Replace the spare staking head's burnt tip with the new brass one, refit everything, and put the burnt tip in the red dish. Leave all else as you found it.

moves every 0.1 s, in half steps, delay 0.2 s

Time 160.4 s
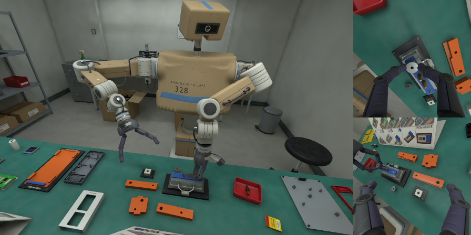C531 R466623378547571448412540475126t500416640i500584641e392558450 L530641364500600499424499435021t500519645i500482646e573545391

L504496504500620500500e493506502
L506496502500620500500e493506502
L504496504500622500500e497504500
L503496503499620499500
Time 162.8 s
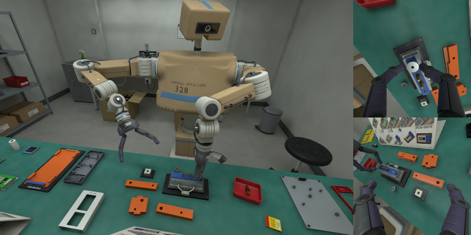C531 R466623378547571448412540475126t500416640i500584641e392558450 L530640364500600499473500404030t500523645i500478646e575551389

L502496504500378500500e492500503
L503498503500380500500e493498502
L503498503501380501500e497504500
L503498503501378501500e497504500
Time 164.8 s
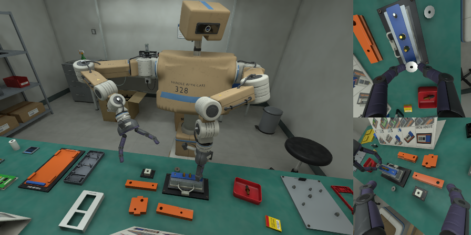C531 R466623378547571448412540475126t500416640i500584641e392558450 L530641364500600500538500592025t500520646i500479646e575553389

L503498503500550500500t500480491i500530486
L503498503500596500500t500482492i500528487
L503498503500618500500i500527488
L502498504500620500500t500483493
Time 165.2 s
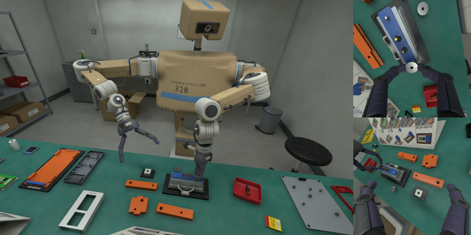C531 R466623378547571448412540475126t500416640i500584641e392558450 L530641364500600500569500572021t500518645i500481646e574550389

L502498504500620500500
L503498503500622500500
L504496504500622500500
L503498505500620500500e495496503
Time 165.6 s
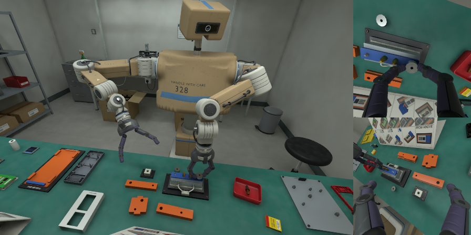C531 R466623378547571448412540475126t500416640i500584641e392558450 L530641364500600500600500492021t500518645i500481646e573546390

L503498505500620500500e497508500
L503498505500622500500
L503498505500620500500i500526489e492500503
L504498504500620500500e493506502
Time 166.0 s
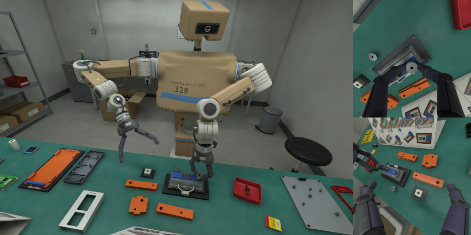C531 R466623378547571448412540475126t500416640i500584641e392558450 L530641364500600500556500417021t500519645i500481646e573544391

L504498504500620500500t500483493i500525489e499510499
L504498504500620500500i500524490e499510499
L504498504500620500500
L504498504500618500500e492500503
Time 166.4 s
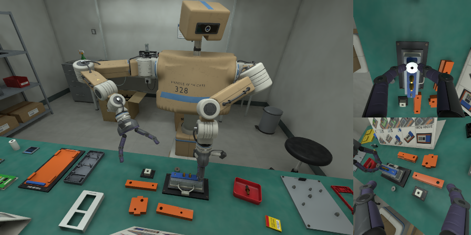C531 R466623378547571448412540475126t500416640i500584641e392558450 L530641364500600500469500405021t500519645i500481646e573545391

L504498504499620499500e493504502
L504498504500622500500t500484494i500522491e497504500
L504498504500620500500e497504500
L506498502500618500500e499508499
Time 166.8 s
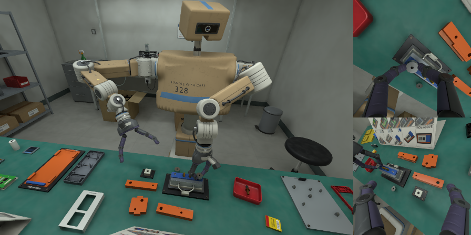C531 R466623378547571448412540475126t500416640i500584641e392558450 L530641364500600500406500465022t500519646i500482646e572544391

L504498504500620500500e499508499
L503498503500620500500e497504500
L503498503500620500500
L503498503500612500500
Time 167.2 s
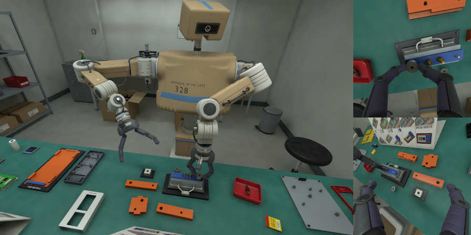C531 R466623378547571448412540475126t500416640i500584641e392558450 L530641364500600500414500551022t500519646i500481646e573545391

L503498503499572501500t500485494i500521492
hold
L503498503500504500500i500521492
Lt500486495i500520492
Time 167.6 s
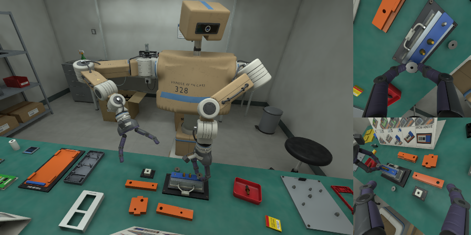C531 R466623378547571448412540475126t500416640i500584641e392558450 L530641364500600500452500588022t500519646i500481646e572542392

Lt500487495
Lt500490497i500515495
L503494503t500497499i500505499
L503490503500492500500t500501500i500499500
L503492503500450500500t500503500i500497500
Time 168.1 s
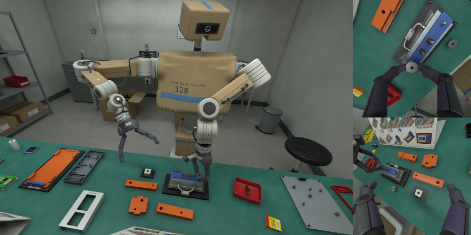C531 R466623378547571448412540475126t500416640i500584641e392558450 L530641364500600500452500588022t500519646i500481646e571542392

L503494503500404500500
L503496503500384500500
L503498503500380500500t500501500i500499500
L503498503500380500500t500501500
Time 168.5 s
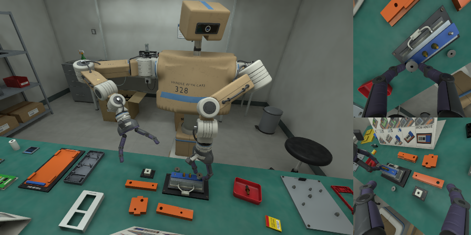C531 R466623378547571448412540475126t500416640i500584641e392558450 L530640365500600500417500556028t500522646i500478647e573545391

L503498503500380500500t500501500i500499500
L503498503500382500500t500501500
L504498504500382500500t500501500e499516501
L503498503500380500500e496508502
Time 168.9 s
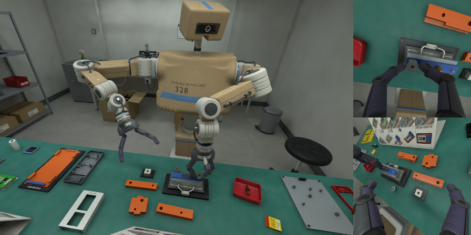C531 R466623378547571448412540475126t500416640i500584641e392558450 L530640364500600500405500470030t500523646i500477647e575550389

L503498503500380500500e495502503
L502498504500382500500e493500505
L503496503500380500500e495502503
L503498503500378500500e495504503
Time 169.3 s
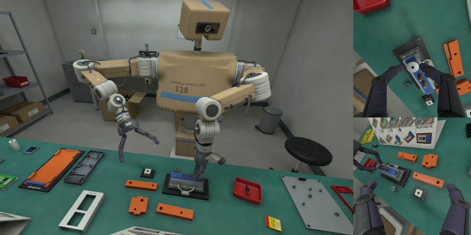C531 R466623378547571448412540475126t500416640i500584641e392557450 L530640364500600500463500407031t500524646i500477647e575551389

L503498503500378500500e495504503
L503498503500380500500e493500505
L501494501500378500500e493498502
L503498503500378500500e493502502
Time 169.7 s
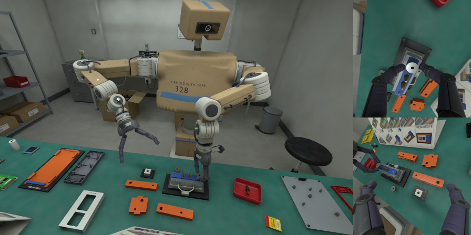C531 R466623378547571448412540475126t500416640i500584641e392558450 L530640364500600500549500413031t500524646i500477647e575551389

L504498504500380500500e495504503
L503498503500380500500e493504502
L503498503501380501500e497506500
L502498504501380501500e496498502
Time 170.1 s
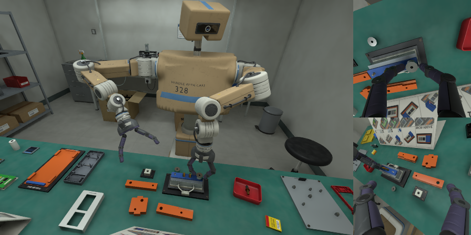C531 R466623378547571448412540475126t500416640i500584641e392558450 L531640364500600500599499485031t500524646i500477647e574551389

L503498503500378500500
L503496503499380499500e494506500
L503498503500388500500
L503498503499428501500
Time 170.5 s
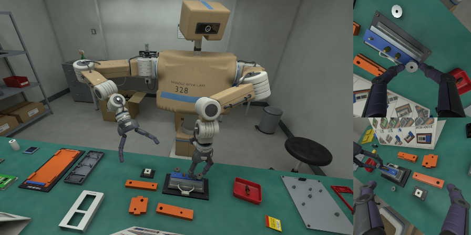C531 R466623378547571448412540475126t500416640i500584641e392558450 L530640364500600500574500568031t500524646i500477647e574552389

L503498503
L503496503500496500500
hold
hold
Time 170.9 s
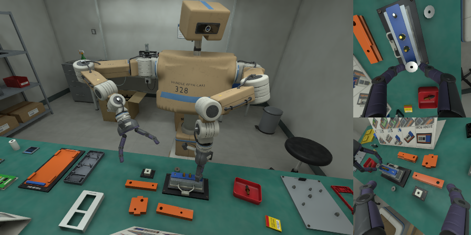C531 R466623378547571448412540475126t500416640i500584641e392558450 L530640364500600500539500592031t500524646i500477647e575553389

L503500503t500495500i500505500
L503502503
L503502503t500499500i500502500
L503500503500508500500t500495498i500510496
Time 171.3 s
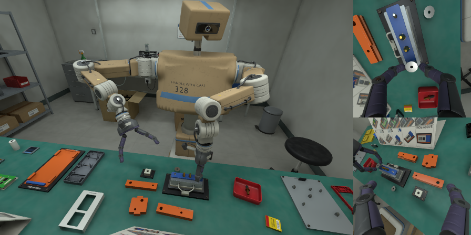C531 R466623378547571448412540475126t500416640i500584641e392558450 L530640364500600500539500592027t500521646i500478647e575553389

L503498503500550500500t500487495i500521491
L503498503499594501500t500481492i500529486e495480506
Re501494496 L504498504499614501500t500482492i500529487
L504496504500622500500t500480491i500530486
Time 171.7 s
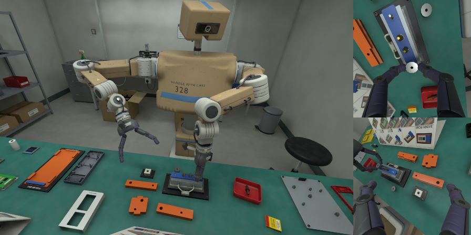C531 R466623378547571448412540475126t500416640i500584641e392558450 L530641364500600500560500580022t500519645i500481646e575551389

L503496503500622500500t500481492
L503496503500622500500
L504496504500622500500
L504496504500618500500e490494505
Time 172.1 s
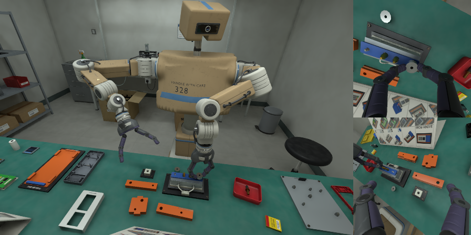C531 R466623378547571448412540475126t500416640i500584641e392557450 L530641364500600500600500503021t500518645i500481646e573546390

L504496504500620500500e493506502
L504496504500620500500e497504500
L504496504500622500500e497504500
L504498504499622499500
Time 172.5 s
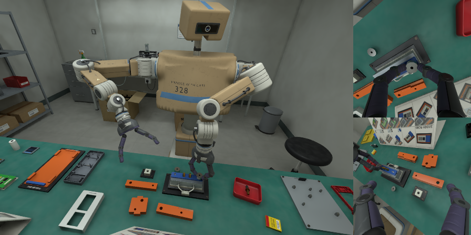C531 R466623378547571448412540475126t500416640i500584641e392557450 L530641364500600500565500424021t500518645i500481646e573545391

L504498504499620499500e492500503
L504496504500622500500e499508499
L504496504500622500500i500528487e503508497
L504498504500622500500e497504500
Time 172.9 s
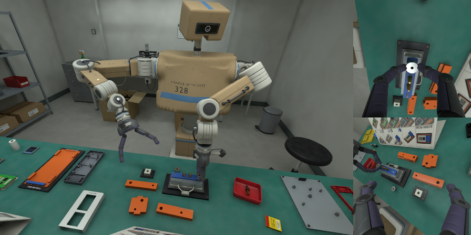C531 R466623378547571448412540475126t500416640i500584641e392557450 L530641364500600500482500402021t500519645i500482646e573545391

L504498504500620500500t500482492i500526488e496500502
L504498504500622500500e497504500
L506498502500622500500e497506500
L504498501500622500500e497504500
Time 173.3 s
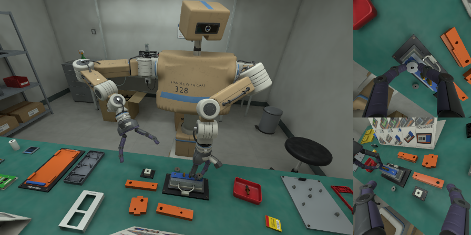C531 R466623378547571448412540475126t500416640i500584641e392557450 L530641364500600500412500453021t500519645i500482646e573545391

L503496503500618500500e497504500
L503496503500620500500e493504502
L503498503500622500500e492500503
L503498503499614501500t500481492
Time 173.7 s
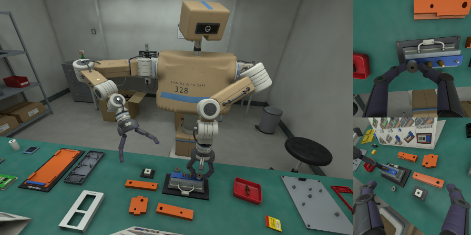C531 R466623378547571448412540475126t500416640i500584641e392557450 L530641364500600500408500540021t500519645i500482646e573545391

L503496503499572501500
Lt500480492i500527488
L503498503500504500500
hold
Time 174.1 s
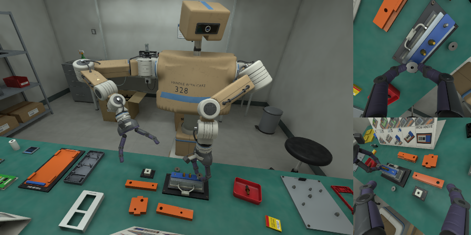C531 R466623378547571448412540475126t500416640i500584641e392557450 L530641364500600500452500588021t500519645i500482646e572543391

Lt500482492i500527488
L503496503t500486495i500520492
L503492503t500495499i500507498
L503490503500492500500t500501500i500499500
L503490503500450500500t500503500i500497500
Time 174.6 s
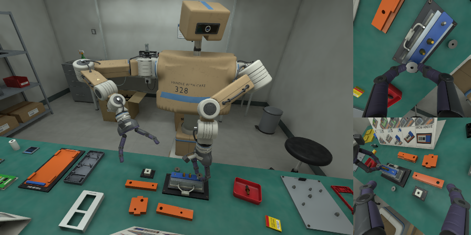C531 R466623378547571448412540475126t500416640i500584641e392557450 L530641364500600500452500588022t500519645i500481646e572543392

L503492503500404500500
L503498503500384500500
L503500503500382500500i500499500
L503498503500380500500t500501500i500499500
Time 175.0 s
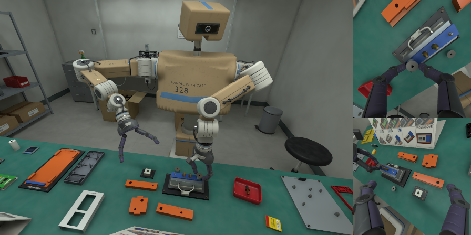C531 R466623378547571448412540475126t500416640i500584641e392557450 L530640364500600500417500556028t500522646i500478646e574546390

L503498503500378500500
L503498503500378500500i500499500
L503498503500380500500e495510503
L504498504500378500500t500501500
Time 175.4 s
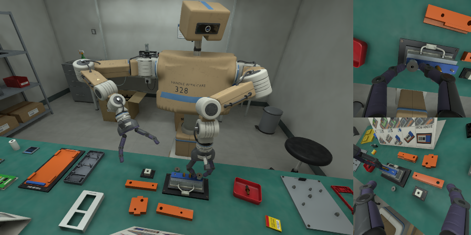C531 R466623378547571448412540475126t500416640i500584641e392557450 L530640364500600500404500471030t500523646i500477646e575551389

L502496504500380500500e494502500
L503498503500378500500e493498502
L503498503500382500500e493494502
L503498503500380500500e493500502
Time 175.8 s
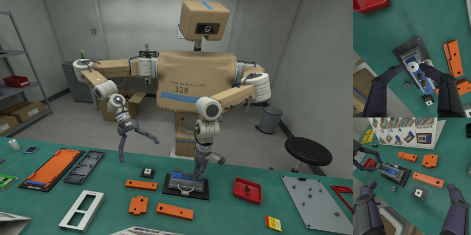C531 R466623378547571448412540475126t500416640i500584641e392557450 L530640364500600500464500407031t500524646i500477646e575551389

L503496503500378500500e494502500
L503498503501380501500e496504502
L503496503501380501500e496500502
L503496503500382500500e494502500
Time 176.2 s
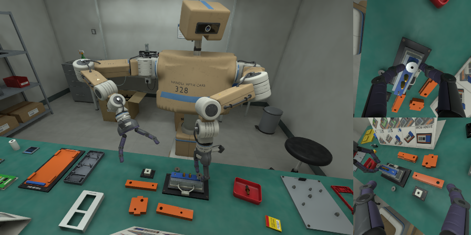C531 R466623378547571448412540475126t500416640i500584641e392557450 L530640364500600499550499414031t500524646i500477646e575551389

L503498503500378500500e493502505
L502498504500380500500
L503498503500380500500e496504499
L503498503500378500500e494498500
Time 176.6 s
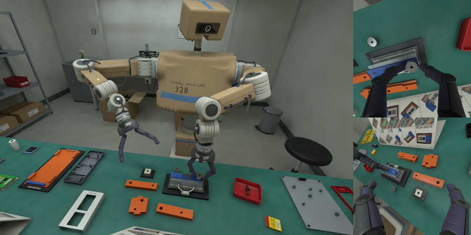C531 R466623378547571448412540475126t500416640i500584641e392557450 L530640364500600500599500485031t500524646i500477646e575551389

L503496503500380500500e496496499
L503496503499380501500e499500501
L503498503500386500500e496504499
L503498503500428500500
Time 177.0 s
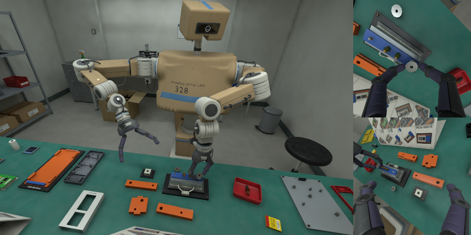C531 R466623378547571448412540475126t500416640i500584641e392557450 L530640364500600500574500567031t500524646i500477646e575551389

L503498503500474500500
hold
hold
L502500504t500496500i500505500
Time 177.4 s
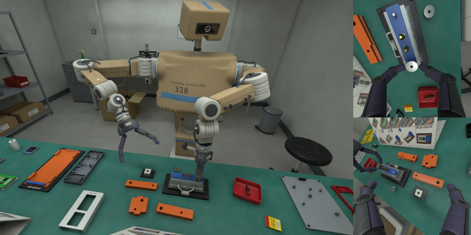C531 R466623378547571448412540475126t500416640i500584641e392557450 L530640364500600500538500592031t500524646i500477646e575551389

L502502504
L503502503500500503500t500496500i500501500
L503500503500508503500i500501500
L503498503500546500500t500490497i500517494
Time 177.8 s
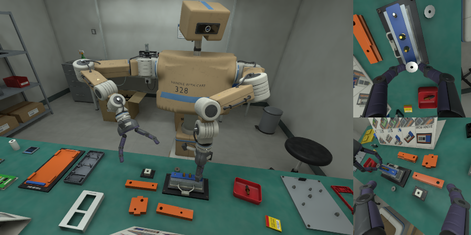C531 R466623378547571448412540475126t500416640i500584641e392557450 L530641364500600500539500592026t500521646i500478647e575552389

L503498503499588499500t500480491i500533484
L502496504500610500500t500473486i500542476
L502496504500614500500i500540476e488474508
L502496504499610501500t500473486i500541476
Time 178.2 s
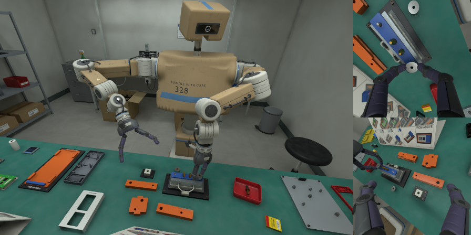C531 R466623378547571448412540475126t500416640i500584641e392557450 L530641364500600500581500559021t500518645i500481646e574549389

L502496504499612501500
L502496504500612500500e495492503
L502496504500614500500
L503496505500610500500e492502503
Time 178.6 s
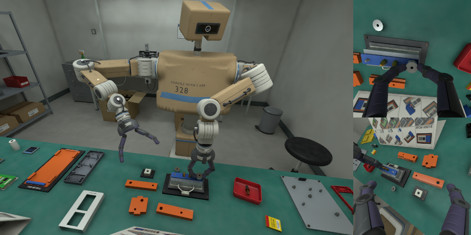C531 R466623378547571448412540475126t500416640i500584641e392557450 L530641364499600500598500480021t500518645i500481646e573545391

L503496505500612500500e493506502
L503496505500612500500e499508499
L503496505500614500500
L503496505500612500500e497504500
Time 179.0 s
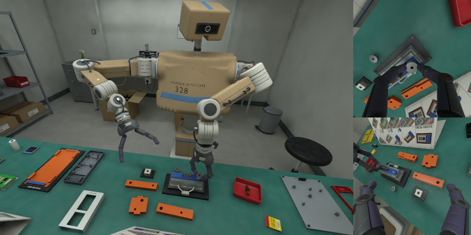C531 R466623378547571448412540475126t500416640i500584641e392557450 L530641364500600500551500414021t500518645i500482646e573545391

L503496505497612500500
L504496504499610501500e497506500
L504496504500614500500e493506502
L504496504500614500500e497506500
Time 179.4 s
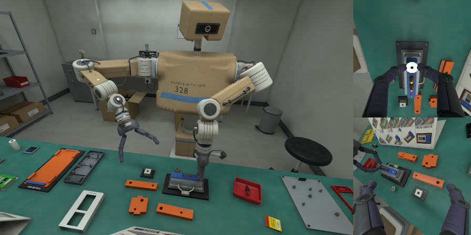C531 R466623378547571448412540475126t500416640i500584641e392557450 L530641364499600500472500404021t500518645i500482646e573544391

L504496504499610499500e493504502
L504496504499612499500e497502500
L504496504500612500500e497504500
L504496504500614500500e497504500
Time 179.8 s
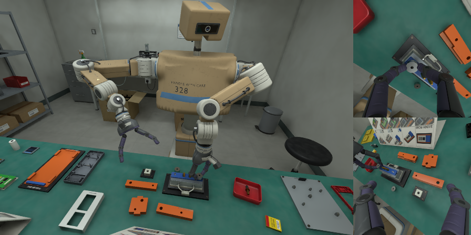C531 R466623378547571448412540475126t500416640i500584641e392557450 L530641364500600500410500457021t500518645i500482646e573545391

L504496504499610501500e496500502
L504496504499604501500e496502502
L504496504500596500500e497504500
L503496503500584500500e497504500
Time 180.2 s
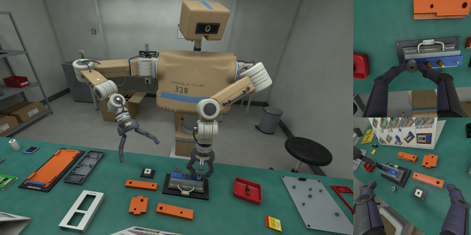C531 R466623378547571448412540475126t500416640i500584641e392557450 L530641364500600500407500536021t500518645i500482646e573544391

L503496503500568500500
L504496504500540500500e497504500
hold
hold
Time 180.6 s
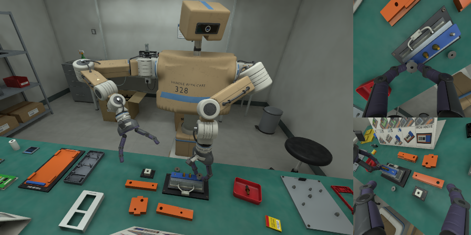C531 R466623378547571448412540475126t500416640i500584641e392557450 L530641364500600500434500575021t500518645i500482646e573544391

L503496503
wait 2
R524500506506500505500t500505503i500494503 Lt500479490i500531484
R549502511512500511500t500511506i500488506 L503492503t500493497i500512496
R575504515518500516500 L504476504497500503500t500501500i500499500
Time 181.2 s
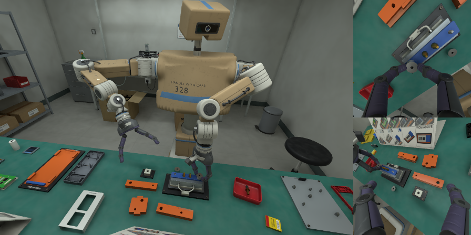C531 R466623378547571448412540475126t500416640i500584641e393556447 L530641364500600500435500576021t500518645i500482646e573545391

R592506520522500520500t500508503i500491503 L504458504496500507500t500503500i500497500
R603508522524502524500t500505501i500487501 L507440504491500516500t500505500i500496500
R606512522527502527500t500505500i500487500 L513434503486500525500t500517501i500483501
R603524519530500529500t500506500i500488500 L536438502479498532500t500516501i500484501
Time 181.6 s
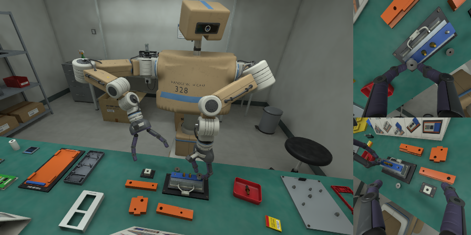C531 R483626382538583459408532480126t500428646i500571646e411549423 L530636365496600498435499576025t500520645i500480646e580539390

R596538518530500529500t500510500i500488500 L560450502478498537500i500487500
R575556515530500527500t500510500i500488500e646506450 L582470504478500537500t500505500
R552568514530500527500t500509500i500488500e623528467 L597488506479500535500
R529572507525500523500t500507500i500488500e595544480 L601498507481500534500
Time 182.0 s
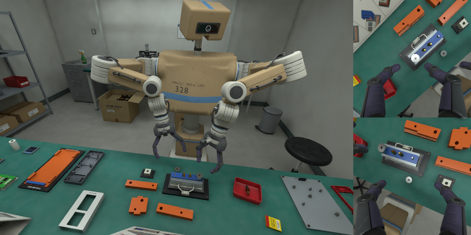C531 R503633386519596479402516486099t500438646i500554647e444545406 L539624364472594482435495575057t500537646i500464647e611534390

R513572503521500519500t500507500i500489500e579550490 L599500505481498534500
R504556501515500513500t500508500i500495500e556540494 L590502505483498531500
R499534501507500507500t500509500i500496500e533522499 L575500503485500526500
R496518502502500504500t500510500e520512499 L557500502487500521500
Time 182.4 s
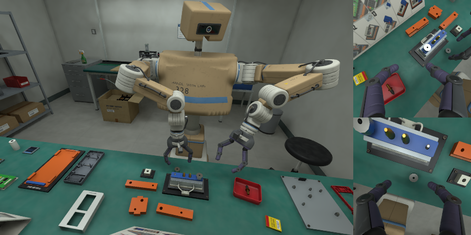C531 R508649387503600497401503488075t500448646i500540647e462554404 L560623364450581468436490576060t500538646i500462647e646545403

R497506500500500503500t500509500 L536498502492500512500
Rt500499500i500496500 L517500502496500507500
R499498501t500505499i500487498
Rt500504500i500495500
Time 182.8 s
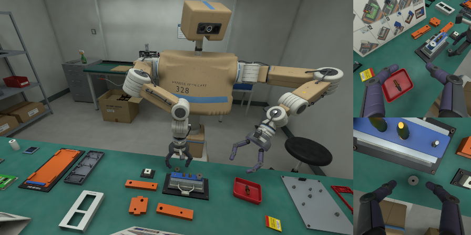C531 R508653387500600500401500488061t500459646i500538647e465556404 L571623364441571462437488577061t500538646i500462647e658552415

Rt500513499i500488498
Rt500501500i500507501
hold
hold
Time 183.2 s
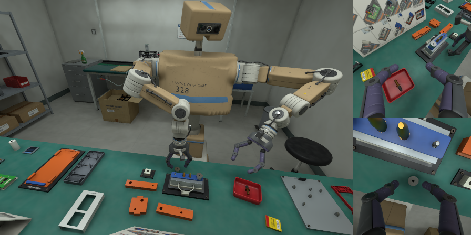C531 R508653387500600500401500488043t500467646i500527645e465556404 L571623364440570462437488577061t500538646i500462647e659552416

hold
hold
hold
hold
